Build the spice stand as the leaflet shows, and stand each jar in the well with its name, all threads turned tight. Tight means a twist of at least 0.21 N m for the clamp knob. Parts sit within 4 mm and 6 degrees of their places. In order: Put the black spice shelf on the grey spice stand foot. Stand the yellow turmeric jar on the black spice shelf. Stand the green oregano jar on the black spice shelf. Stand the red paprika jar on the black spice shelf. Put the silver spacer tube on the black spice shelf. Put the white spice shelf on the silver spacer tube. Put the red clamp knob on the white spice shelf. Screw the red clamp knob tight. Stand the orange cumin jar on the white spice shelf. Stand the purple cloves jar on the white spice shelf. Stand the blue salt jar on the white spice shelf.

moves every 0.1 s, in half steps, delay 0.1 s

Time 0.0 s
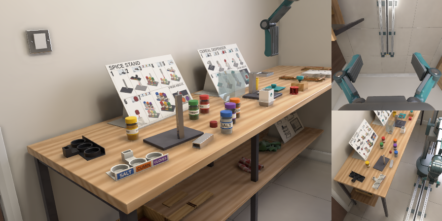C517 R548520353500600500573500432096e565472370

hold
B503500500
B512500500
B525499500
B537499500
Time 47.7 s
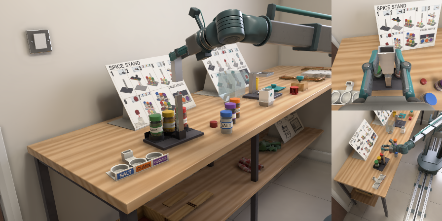C517 R507528487441534573577499563031e563513455

hold
R500512500498500502500
R500524502
R502540502
R502546502500500502500
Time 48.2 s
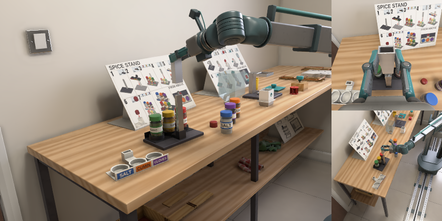C517 R507530487440534572577500564031e563515456

R500548500
R500542498
R500538498
R500536500
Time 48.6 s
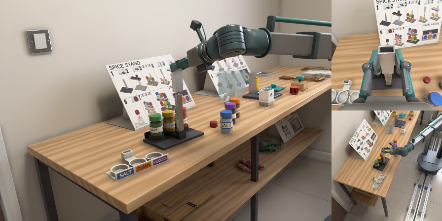C517 R507538487440534573577501564031e564522456

R500548500
R500564500
R500578500
R500582500
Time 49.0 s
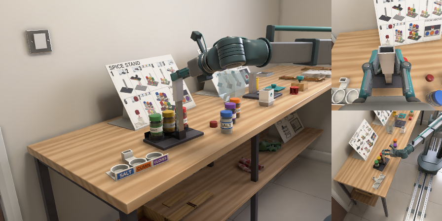C517 R507547487440534572577501564031e564529456

R500584500
R500582500
R500576500
R500568502
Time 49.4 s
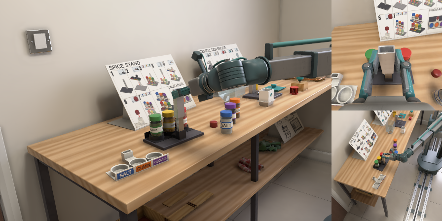C517 R507562487440534573577501564031e564542456

R500550500
R500534500
R500516500
hold
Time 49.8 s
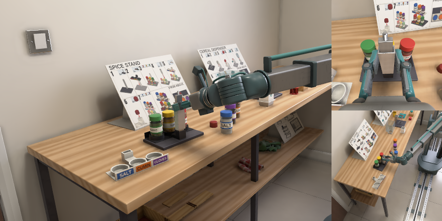C517 R507572487440534573577501564031e564551456

hold
R500500500500500500515
hold
hold
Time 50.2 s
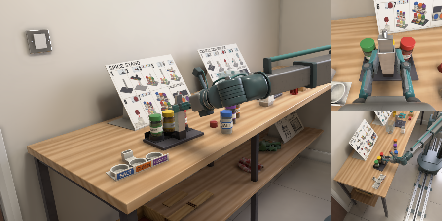C517 R507572487440534572577501564032e564551456

hold
hold
hold
R500498500
R500488500
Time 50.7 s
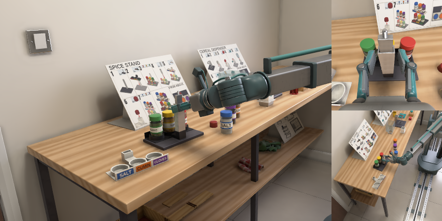C517 R507572487440534572577501564046e564551456

R500472500
R500448500
R500430500498500500500
R500430500490504503500
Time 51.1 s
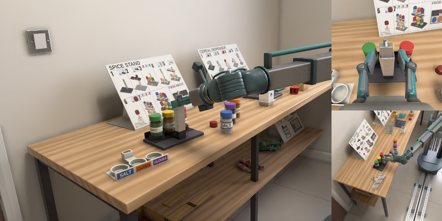C517 R507566487440534572577501564046e564548456

R500436500480508503500
R500438496464514506500
R497438486450520511500
R494460462434528511500
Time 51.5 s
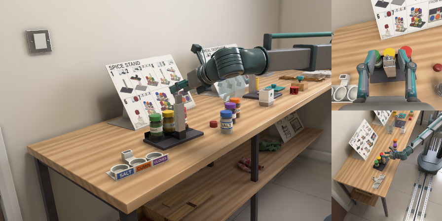C517 R507554487443543570580512558046e562534456

R487494433425538512488
R477532405420546510500
R470556389420552506500
R458572390422558502500
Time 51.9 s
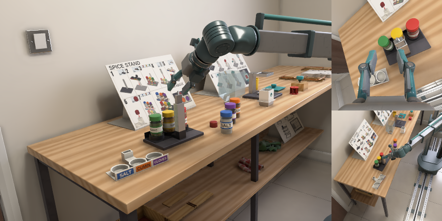C517 R504554474454569556589538526037e555519453

R447578397424564498500
R433582405428568494500
R423582412431570489500
R416578420437572483500
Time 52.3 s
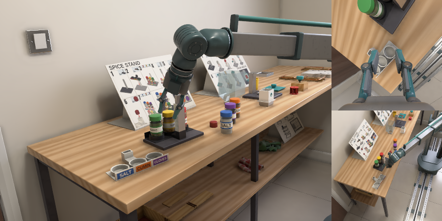C517 R494568456473590534588537471034e536519447

R412574430443570481500
R419564444453562478500
R432554455465552480500
R450536470475538485500
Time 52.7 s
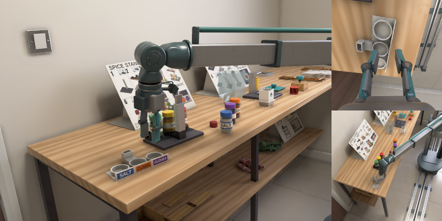C517 R480581443493599509570511430034e510525447

R467524482484524491500
R484514491492512494500
hold
hold
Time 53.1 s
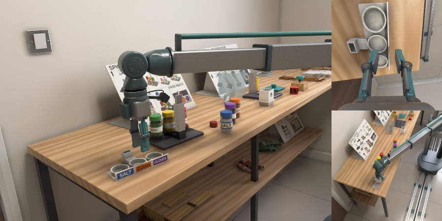C517 R474585440500600500559500419034e498529448

hold
R500512500
R500528500
R500554500
R500570500
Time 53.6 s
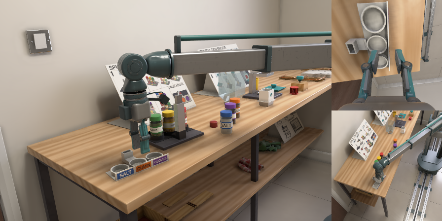C517 R474587440500600500559500419034e498531448

R500568500
R500552500500498500466
R500528500
R500514500
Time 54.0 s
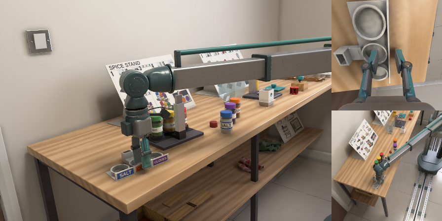C517 R474598440500600500559500420034e498541448

hold
hold
hold
hold
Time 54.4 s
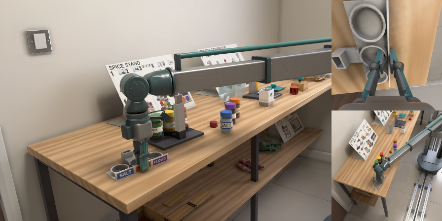C517 R474600440500600500560500420010e498543448

hold
hold
R500486500
R500468500500502500500
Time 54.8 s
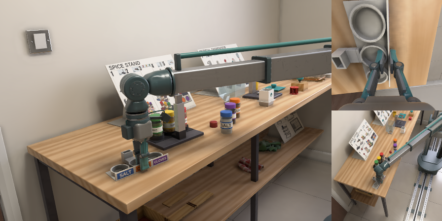C517 R474600440500600500560500420010e498543448

R500434506500508500500
R499408518500518500500
R498392542500540500500
R495394566500566500500
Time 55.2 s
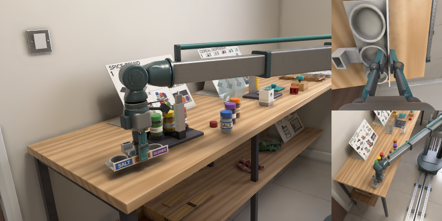C517 R474590441500600500556500417010e498534449

R494408586500584500500
R495424594500594500500
R497432598500598500500
R499436598500600500500
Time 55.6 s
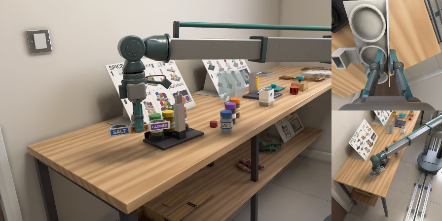C517 R473573455500600500513500401010e497519461

R505436596500600500500
R511438594500600500500
R519438593502600500500
R525438591502600500500
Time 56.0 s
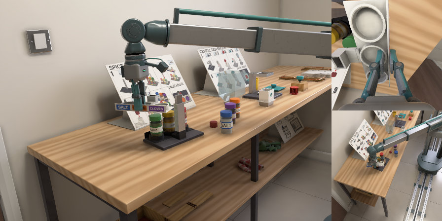C517 R474562472500600499453499412010e498509477

R533440588500600500500
R540438586500598500500
R548438586500598500500
R552438581500600500500
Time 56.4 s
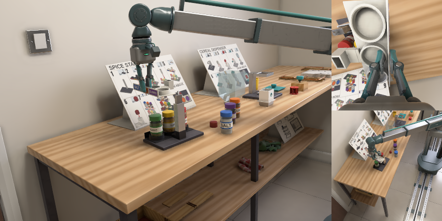C517 R479551488500600500411500455010e503499492

R552446577500600500500
R550460572500600498500
R541484562500600498500
R533508550500598498500
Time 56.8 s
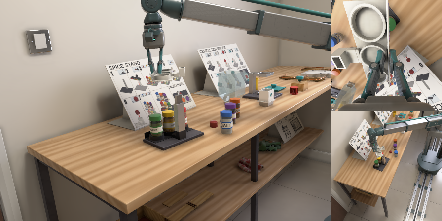C517 R488541502499600499401499515010e513490505

R522532533500590498500
R513546519500578500500
R506544508500556500500
R502534502502536500500
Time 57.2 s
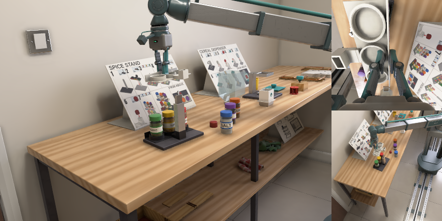C517 R493545509500600499425500566010e517494511

R500518500500518500500
R500508500
hold
hold
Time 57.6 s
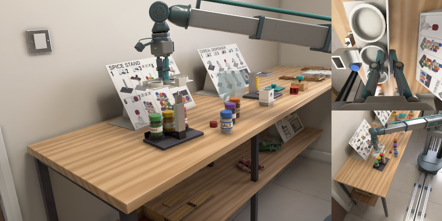C517 R493550510500600500437500577010e518498511

hold
R492504490
R485512485500502498500
R485526483
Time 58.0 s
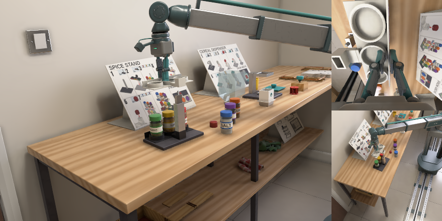C517 R492550509500600499437500577010e517498511

R489538489
R496538494
R498532498
R500534500
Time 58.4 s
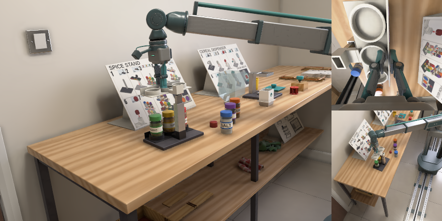C517 R491556507501600500437501578010e515503509

R500538500
R500536500
R500528500
hold
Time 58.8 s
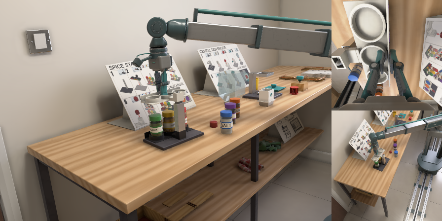C517 R491563507500600500437501578010e515509509

hold
hold
hold
R500500500500500500516
hold
